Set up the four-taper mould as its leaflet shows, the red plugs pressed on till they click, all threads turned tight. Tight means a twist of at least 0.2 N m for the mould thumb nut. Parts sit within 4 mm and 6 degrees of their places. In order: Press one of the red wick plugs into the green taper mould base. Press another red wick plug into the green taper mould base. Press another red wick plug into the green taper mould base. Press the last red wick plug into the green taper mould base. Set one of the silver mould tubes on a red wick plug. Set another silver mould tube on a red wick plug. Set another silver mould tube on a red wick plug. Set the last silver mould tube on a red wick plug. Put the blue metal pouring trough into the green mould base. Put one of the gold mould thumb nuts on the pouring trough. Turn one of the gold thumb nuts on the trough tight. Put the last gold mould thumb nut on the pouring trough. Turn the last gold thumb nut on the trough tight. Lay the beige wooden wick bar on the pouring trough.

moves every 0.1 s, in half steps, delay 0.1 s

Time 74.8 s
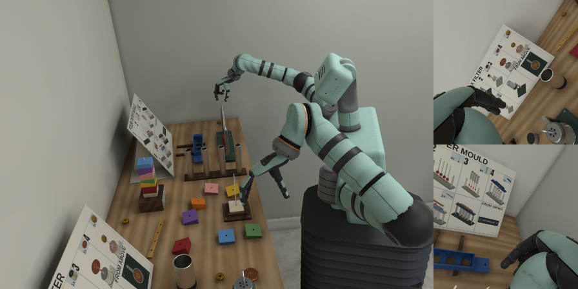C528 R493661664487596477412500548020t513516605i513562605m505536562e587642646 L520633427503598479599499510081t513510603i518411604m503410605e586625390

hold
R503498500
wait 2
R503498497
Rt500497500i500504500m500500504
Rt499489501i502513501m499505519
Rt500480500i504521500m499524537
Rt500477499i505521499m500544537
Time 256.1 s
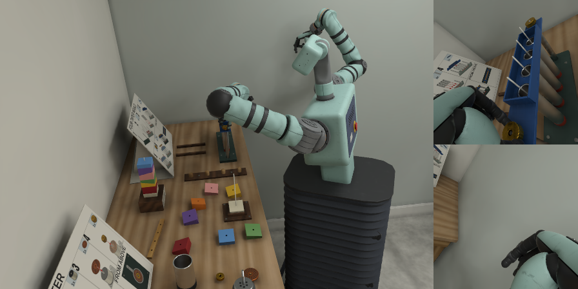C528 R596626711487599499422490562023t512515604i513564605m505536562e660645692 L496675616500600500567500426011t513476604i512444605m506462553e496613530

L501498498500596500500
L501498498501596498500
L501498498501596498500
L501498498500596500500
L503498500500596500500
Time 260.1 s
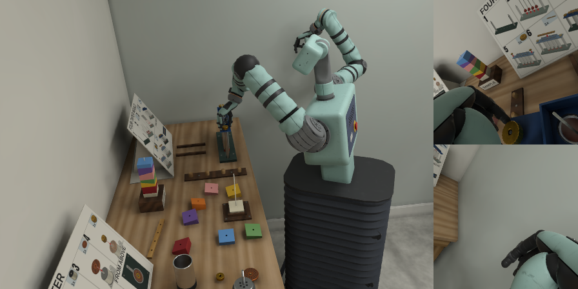C528 R596626711487599499422490562023t512515604i513564605m505536562e660645692 L496675616500600500578500562021t513484604i512437605m506464562e520596565

hold
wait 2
Lt500498500i500502500
Lt500495500i500505500
hold
Lt499496500i500505500
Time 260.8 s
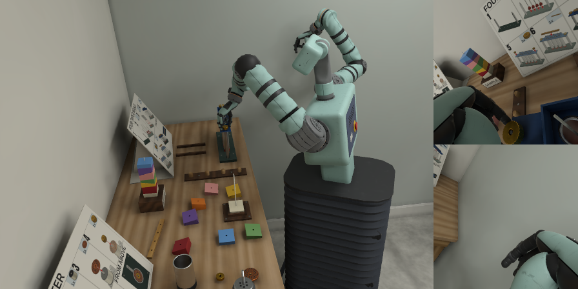C528 R596626711487599499422490562023t512515604i513564605m505536562e660645692 L496675616500600500577500564017t513482604i512440605m506464562e521596566

Lt499497500i501500500
Lt500497500
Lt501496499i501506499
Lt501490498i501513497m500500498
Lm500500497
L500498497501502498500t501490498i501512497
L501498498501508498500t501489497i501512497m500500497
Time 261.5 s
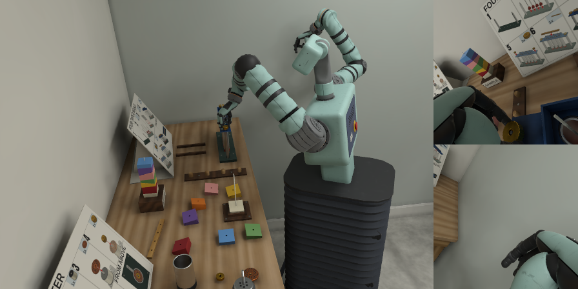C528 R596626711487599499422490562023t512515604i513564605m505536562e660645692 L496675616500600500577500564012t512477604i513443605m506464560e521596566

L503498497500516500500
L503498497500526500500i502513497m500500497
L501498498500544500500
L500498497500562500500t500489497i502514496m500500497e458508451
L500498497500580500500t500488496i503515495
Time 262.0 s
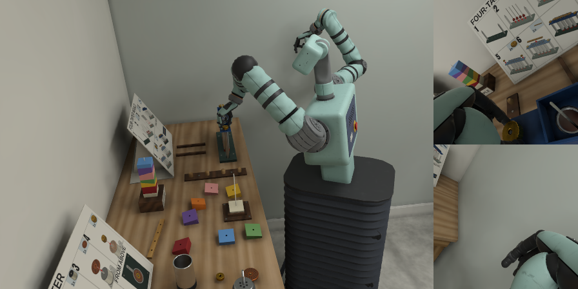C528 R596626711487599499422490562023t512515604i513564605m505536562e660645692 L496675616500600500589500545011t513476604i512443605m506464556e518596561

L500498497501590498500t500487496i503516495m500500498
L503498497501594498500t500486496m500499498
L503498497501594498500
L501498498501596498500
L501498498501596498500
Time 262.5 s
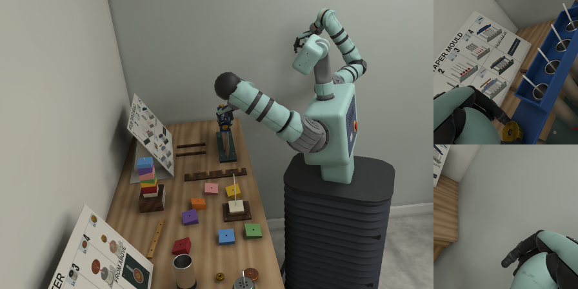C528 R595626711487599499422490562023t512515604i513564605m505536562e660645692 L496675616500600499593499463011t513477604i513444605m506463553e502605539

L503498497501594498500
L503498497501596498500
L501498498500596500500
L500498497502596501500
L500498497501596498500
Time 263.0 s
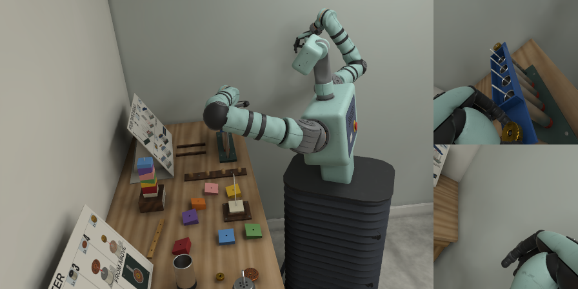C528 R596626711487599499422490562023t512515604i513564605m505536562e661645692 L496675616500600499528499404011t512477604i513444605m506463553e492622521

L501498498501596498500
L501498498500596500500
L503498497500596500500
L503498497500586500500
L503498497500572500500
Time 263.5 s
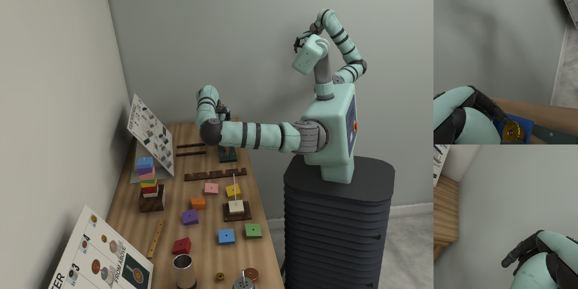C528 R596626711487599499422490562023t512515604i513564605m505536562e661645692 L496675616500600500442500419011t513477604i513444605m506463553e488638527

L503498497499552502500
L503498497499534502500
L503498497499518502500
hold
hold
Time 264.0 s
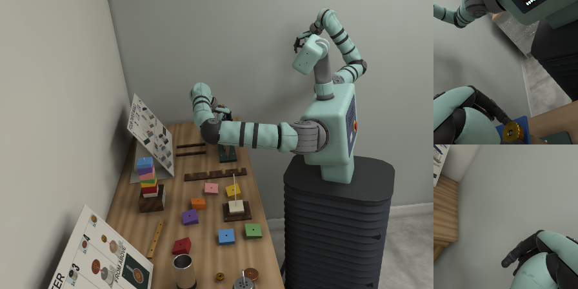C528 R596626711487599499422490562023t512515604i513564605m505536562e661645692 L496675616500600501413500450011t513477604i513445605m506463553e488641536

Lt500489497i501511497
L503498497500496500500t500496499i500504499
L503498497500492500500t500501500i500499500
L501498498500484500500t500501500
L501498498500474500500t500501500i500498500
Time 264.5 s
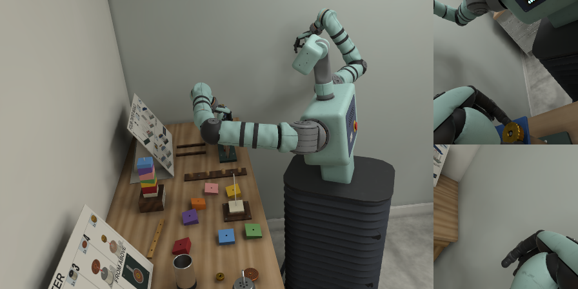C528 R596626711487599499422490562023t512515604i513564605m505536562e661645692 L496675616500600500415500447014t513479604i513443605m506463553e488641536

L501496496500456500500t500502500i500498500e499488467
L501498496500438500500t501503500i501495500
L501496496500422500500t501503500
L501496496502410501500i500498500m500501502
L501496496502406501500i499499500m500500505
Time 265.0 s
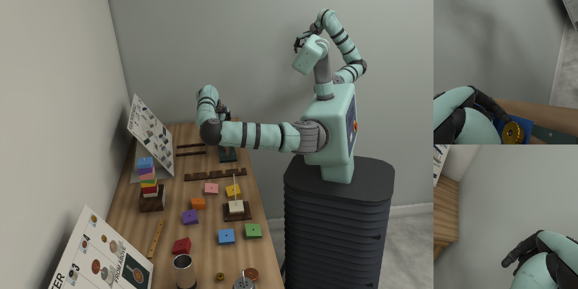C528 R596626711487599499422490562023t512515604i513564605m505536562e661645692 L496676616500600499457499410020t513483604i514438605m506463553e488637525

L503496497503406500500m500500506
L501498498503408500500m500500505e524426500
L501498498500406500500m499500505
L501496498500406500500
L501494498500406503500
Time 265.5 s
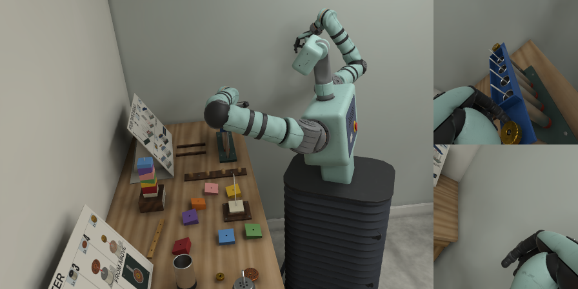C528 R596626711487599499422490562023t512515604i513564605m505536562e660645692 L496676616501600499543499410020t513483604i513438605m505463561e493619522

L500496497500404503500m500500501
L500496497499404502500
L500496497499404502500
L501496498497406503500
L501496498497406503500
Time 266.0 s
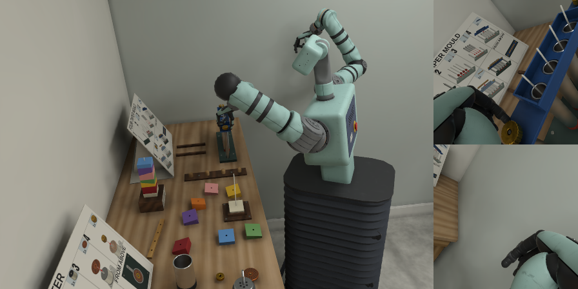C528 R596626711487599499422490562023t512515604i513564605m505536562e660645692 L496676616502600501598499478020t513483604i513438605m505463562e503603540

L500494497497406503500
L501494496499416502500
L503496497499430502500
L501496498497450500500
L500496497497468500500
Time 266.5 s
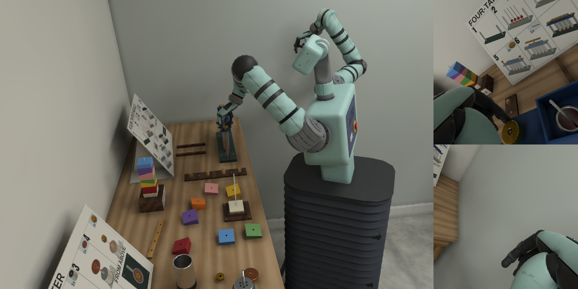C528 R596626711487599499422490562023t512515604i513564605m505536562e660645692 L496676616500600501586500552020t513483604i513438605m505463562e518595561

L501496496500484500500
hold
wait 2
Lt500498500i500502500
Lt500495500i500504500
Li500504500
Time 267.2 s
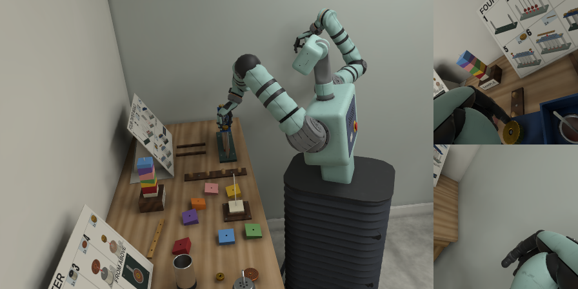C528 R596626711487599499422490562023t512515604i513564605m505536562e660645692 L496675616500600500580500561020t513483604i513438605m505463562e521596565

Li500504500
Lt499501500i500501500
Lt500496499i501505499
Lt500490498i501510498m500500497
Lt501492498i501508498
Lt500494499
L501498498500502500500m500500497
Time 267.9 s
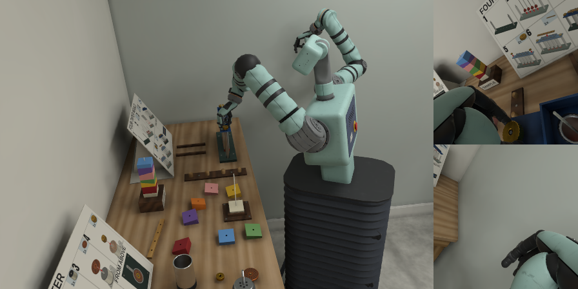C528 R596626711487599499422490562023t512515604i513564605m505536562e660645692 L496675616500600500580500560012t513477604i513443605m505463560e521596565

L501498498500508500500t501494499
L501498496500516500500m500500497
L501498496500526500500i500508499m500500497
L500498497500546500500t500493498
L500498497500562500500t500492498i501509498m500500498e456508449
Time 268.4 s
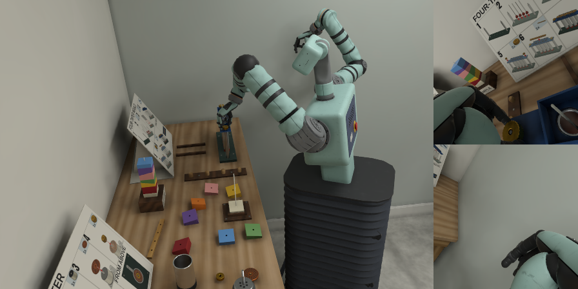C528 R596626711487599499422490562023t512515604i513564605m505536562e660645692 L496675616500600500586500550012t514477604i513443605m505463556e519595562

L501498496500578500500t499491498i501510497m500499498
L501498496501590498500t499490498i502512497
L503498497501594498500t499488497i502513496
L503498497503596500500t499487496i502515496
L501498498501596498500t500485496i503516495
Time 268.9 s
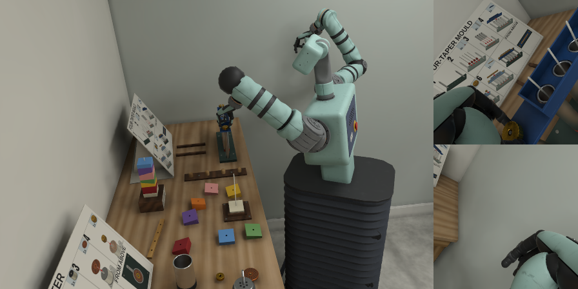C528 R596626711487599499422490562023t512515604i513564605m505536562e661645692 L496675616500600499597500477011t514476604i512444605m505462553e505601543

L500498497500596500500
L501498496501596498500i503516495
L501498496501596498500
L501498498501596498500
L501498498501596498500
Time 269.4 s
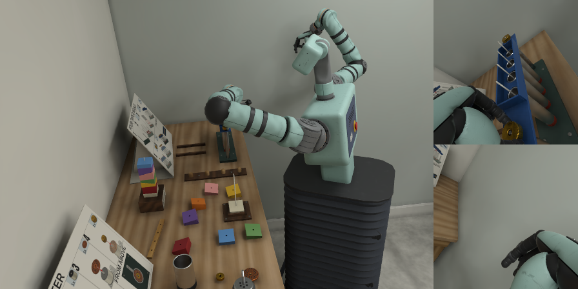C528 R596626711487599499422490562023t512515604i513564605m505536562e661645692 L496675616499600499541499409011t513476604i513444605m505462553e494618523

L501498498501596498500t500486496i502515496
L501500498501596498500
L501500498500596497500t500488496i502513496
L501498498500594497500t500489497i502512497
L501498498500584497500t499491497i501510497
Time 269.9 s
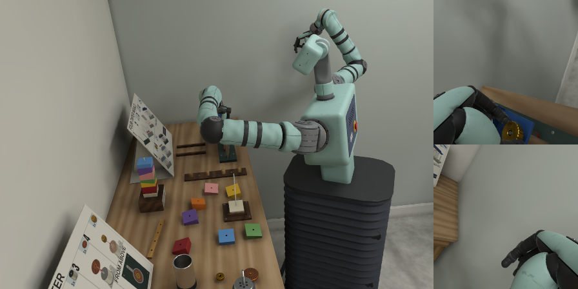C528 R596626711487599499422490562023t512515604i513564605m505536562e661645692 L496676616499600499453499412011t513476604i513444605m505462553e488635524

L503498500500572500500
L504498498500552500500
L503498497498534499500t500487497i502512497
Lt500484496i502514496
L501498498499504502500t500484495i502515495
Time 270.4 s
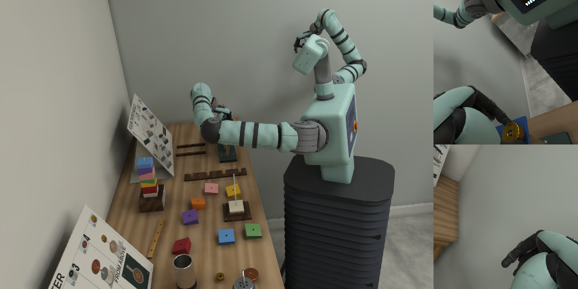C528 R596626711487599499422490562023t512515604i513564605m505536562e661645692 L496676616500600500412501453012t513477604i513445605m505462553e488641537

hold
Lt499486496i502513496
Lt500490497i502509497
L501498498500498500500t500496499i501503499
L503498497500492500500t500501500i500499500
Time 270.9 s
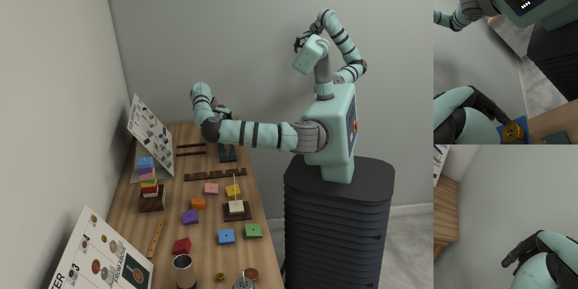C528 R596626711487599499422490562023t512515604i513564605m505536562e661645692 L496676616500600500411500454012t513477604i513444605m505462553e488640538

L503498497500484500500t500501500
L501498498500472500500t500501500i500498500
L501498498500454500500t500502500i500498500e500486460
L501496496502438501500t500504500i500495500m500500501
L501496496502424501500t500504500m500501505
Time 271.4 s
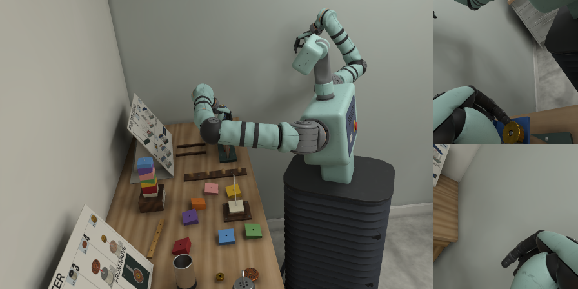C528 R596626711487599499422490562023t512515604i513564605m505536562e661645692 L496676616500600499428499430017t513481604i513442605m505462553e488639532

L501496496501412498500m500500505
L501496496501406498500m500500505
L503496497502406501500m500500505
L503496497502406501500
L501496498502406501500
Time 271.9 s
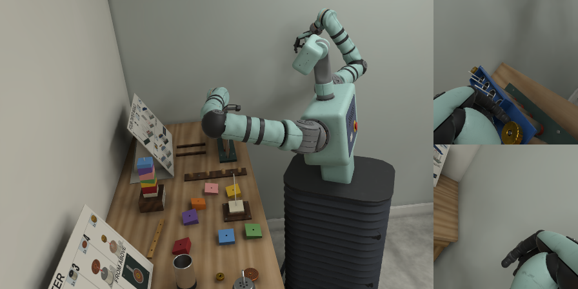C528 R596626711487599499422490562023t512515604i513564605m505536562e661645692 L496676616500600499505499400021t513484604i513438605m505463561e491627520

L501496498502406501500
L501496498500406500500m500500501
L500496497499404502500
L500496497500404503500e545434583
L501496498500404503500
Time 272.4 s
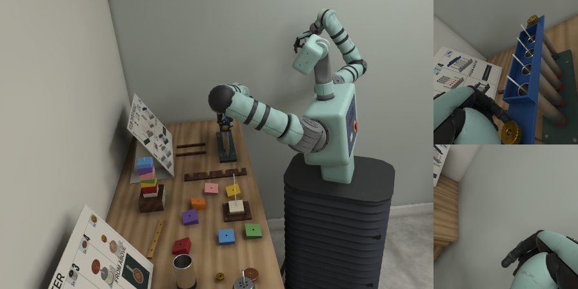C528 R596626711487599499422490562023t512515604i513564605m505536562e661645692 L496676616502600500581499442022t513484604i513438605m505463562e498610530

L500496497497404503500
L500494497496406502500
L500494497497408503500
L501496496497416503500
L503496497499428502500
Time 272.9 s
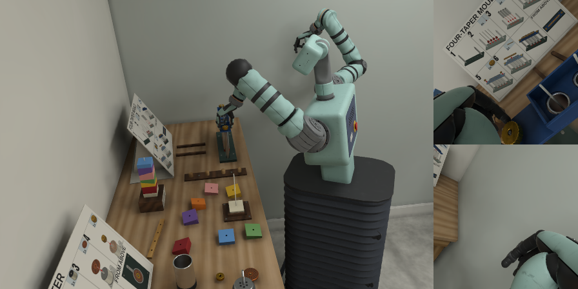C528 R596626711487599499422490562023t512515604i513564605m505536562e660645692 L496676616501600501597499526022t513484604i513438605m505463562e513596554

L501496498499448502500
L500496497499468502500
L501496496500486500500
L503496497500496500500
hold
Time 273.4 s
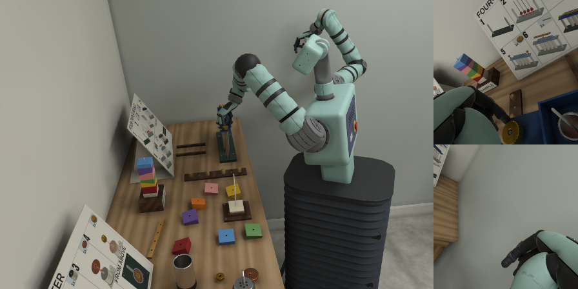C528 R596626711487599499422490562023t512515604i513564605m505536562e660645692 L496676616500600500582500557022t513484604i513438605m505463562e521595564

hold
Lt500497500i500502500
L500498497t500495500i500504500
Lt500495500i500504500
Lt500496500i500504500
Lt500498500i500502500
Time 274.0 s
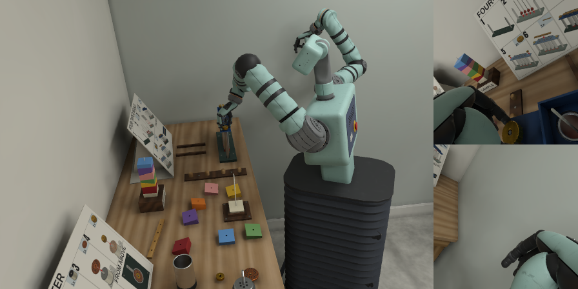C528 R596626711487599499422490562023t512515604i513564605m505536562e660645692 L496676616500600500582500558015t513480604i513441605m505463562e521595565

Lt500496499i500504499m500500499
Lt500490498i501510498m500500497
Lt501485496i502515496
Lm500500497
L503496497500504500500t502485495i502516495m500500497
L503496497500508500500t502485496
L503498497500516500500m500500497
L501498496500528500500
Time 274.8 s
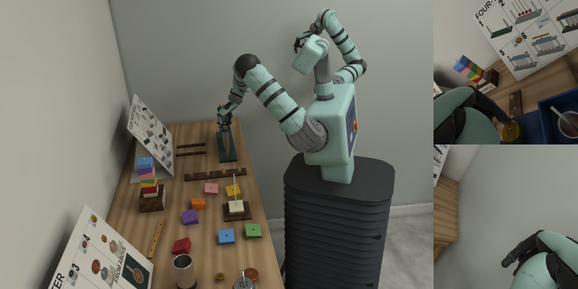C528 R596626711487599499422490562023t512515604i513564605m505536562e660645692 L496676616500600500584500555011t513477604i513444605m505463557e521595564

L501496496500544500500
L501498498501562498500m500500498
L500498497501578498500
L501498496501590498500e433534419
L501498498500594500500t499486495m500499498
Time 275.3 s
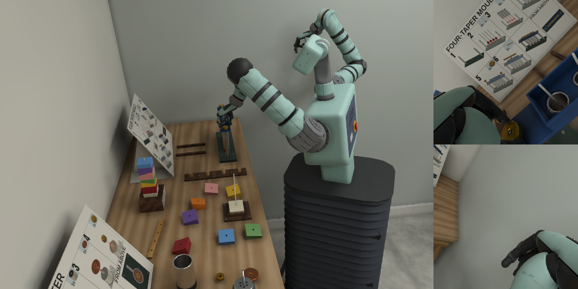C528 R596626711487599499422490562023t512515604i513564605m505536562e660645692 L496676616500600500600500509011t514476604i512444605m505463554e512596552

L501498498501594498500
L503498497501594498500
L503498497501596498500
L503498497501596498500
L501498496501596498500
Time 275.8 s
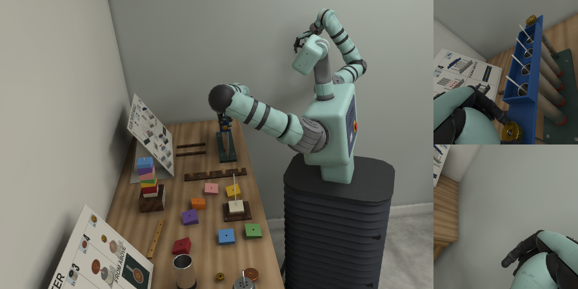C528 R596626711487599499422490562023t512515604i513564605m505536562e660645692 L496676616500600499568499427011t513476604i512444605m505462552e497611529

L500498497501596498500
L501498498501596498500
L501498498501596498500
L501498498500596497500
L501498498500596497500
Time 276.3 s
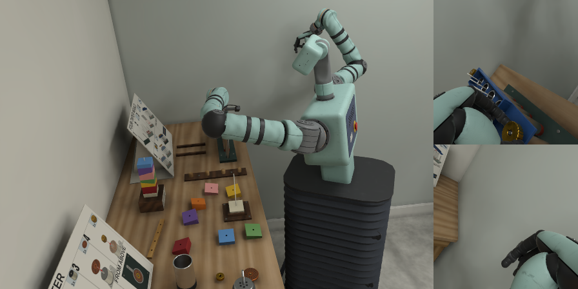C528 R596626711487599499422490562023t512515604i513564605m505536562e661645692 L496676616499600499484499401011t513477604i513444605m505462552e490629521

L503498497501594498500
L503498497500586500500
L504498498498572499500
L504496498498552499500
L503498497497534500500e503514537
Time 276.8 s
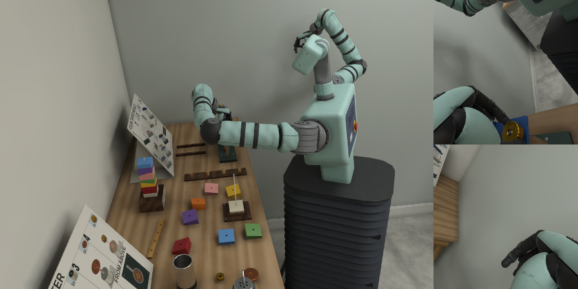C528 R596626711487599499422490562023t512515604i513564605m505536562e660645692 L496676616500600501417500444011t513477604i513444605m505462552e487640534

L503498497499518502500
hold
hold
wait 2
L503496497
hold
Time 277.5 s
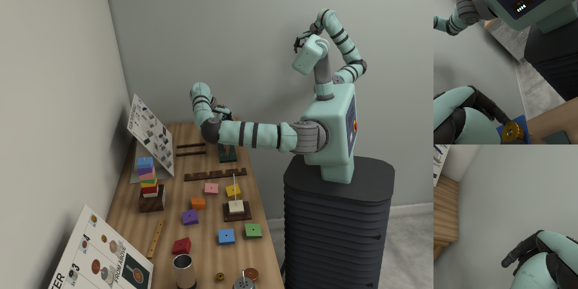C528 R596626711487599499422490562023t512515604i513564605m505536562e661645692 L496676616500600500409500458011t513477604i513445605m505462552e488642539

hold
L503496497500498500500t499492498i501508498
L503496497500496500500t499500500i500501500
L503496497500488500500t500501500i500499500
L503496497500478500500t500501500i500498500
L503498497500464500500t500501500i500498500
L501498496500448500500t500502500i500497500
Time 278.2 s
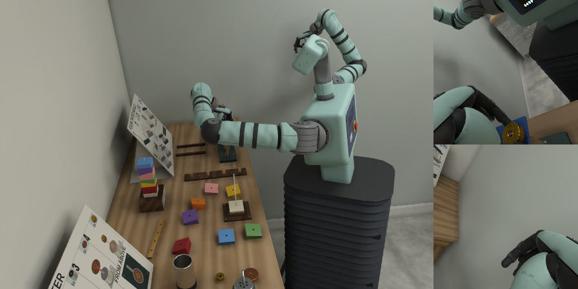C528 R596626711487599499422490562023t512515604i513564605m505536562e661645692 L496676616500600500414500449015t513480604i512443605m505462552e487642536

L501498496500430500500t501503500i500497500
L501496496500412500500
L501496496502404501500i500498500m500501504
L501496496502402501500t500501500i500498500m500500505
L501496498503400500500m500500505
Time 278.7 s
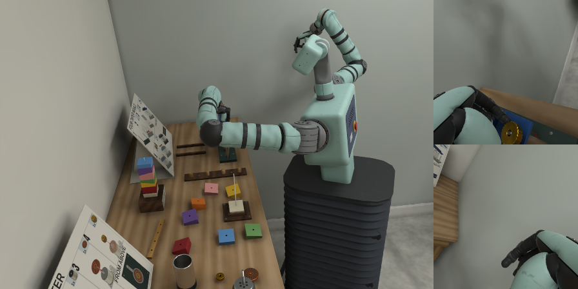C528 R596626711487599499422490562023t512515604i513564605m505536562e661645692 L496676616500600499468499405020t513483604i512439605m505462553e488635522

L501496498503400500500m500500505
L501496498502402501500m500500504
L501496498499402502500m500501504
L501496498499400502500
L501496498500398503500e538430582
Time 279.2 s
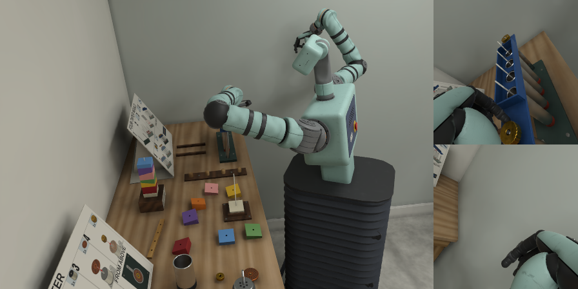C528 R596626711487599499422490562023t512515604i513564605m505536562e660645692 L496676616501600499557499418021t513483604i512438605m505463561e494618525

L500496497500400503500
L500494497497400503500
L500494497497400503500
L500496497497400503500
L500496497497406503500
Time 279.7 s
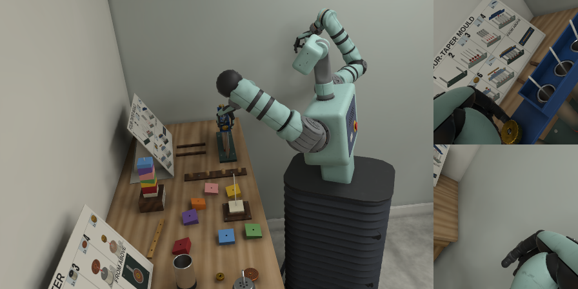C528 R596626711487599499422490562023t512515604i513564605m505536562e660645692 L496676616501600501600499499020t513483604i512438605m505464562e506601548

L500494497499420502500
L503494497499438502500
L503496497499458502500
L501496496500476500500
L500496497
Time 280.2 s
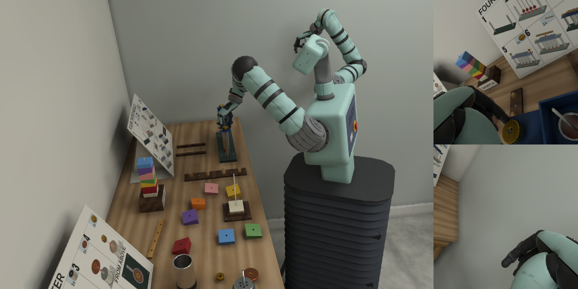C528 R596626711487599499422490562023t512515604i513564605m505536562e660645692 L496676616500600500579500562020t513483604i512438605m505464562e519597565

hold
hold
Lt499498500i500502500
Lt499496500i500504500
L500496497i500504500
L500496497500504500500t500496500i500504500
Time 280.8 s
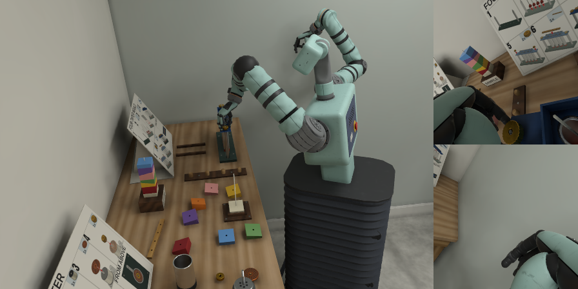C528 R596626711487599499422490562023t512515604i513564605m505536562e660645692 L496676616500600500576500565017t512481604i513440605m505464562e520597565

L501496496500508500500t500497500i500504500
L501496496500516500500t500499500i500502500
L503496497500528500500t501493498i501508498m500500498
L501498498500544500500t501487496i502513496m500500497
L500498497500562500500t501488497i502513496
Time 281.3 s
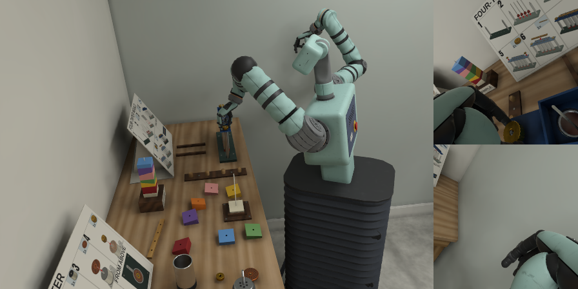C528 R596626711487599499422490562023t512515604i513564605m505536562e660645692 L496675616500600500586500550012t513477604i513443605m505464561e518596563

L501496496500578500500t501488497i503514496m500500497
L501498496500590500500i502513496e434532420
L501498498501596498500t500487497i502515496m500500497
L501498498501596498500
L503498497501596498500
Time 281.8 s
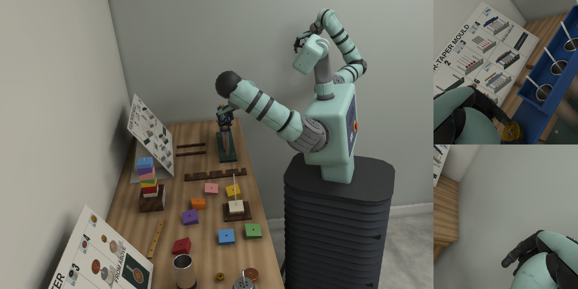C528 R596626711487599499422490562023t512515604i513564605m505536562e661645692 L496676616500600499596499472010t513476604i513444605m506464557e504603544

L503498497501598498500m500500497
L501498498501598498500
L503498497501596498500
L503498497501596498500
L501498498501598498500t501487496m500499499
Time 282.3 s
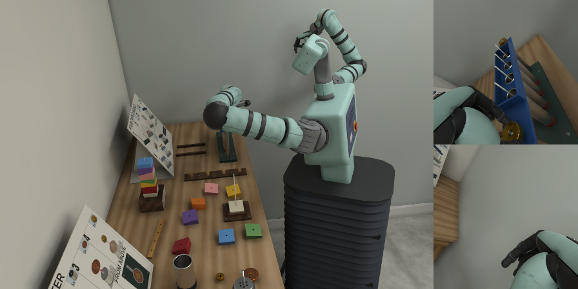C528 R596626711487599499422490562023t512515604i513564605m505536562e661645692 L496676616500600499536499407010t513476604i513444605m506464554e493620523

L500498497502598501500
L503498497502598501500
L503498497500598500500
L501498498501596498500
L503498497501586498500
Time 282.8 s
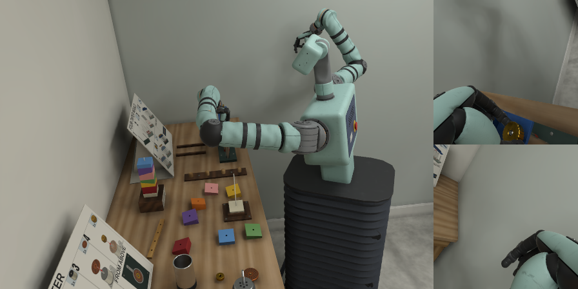C528 R596626711487599499422490562023t512515604i513564605m505536562e661645692 L496676616500600500447500415011t513476604i513444605m506463553e488637524

L503498497500572500500
L503498497499552502500
L503498497499534502500
L503498497499516502500
L503498497499504502500
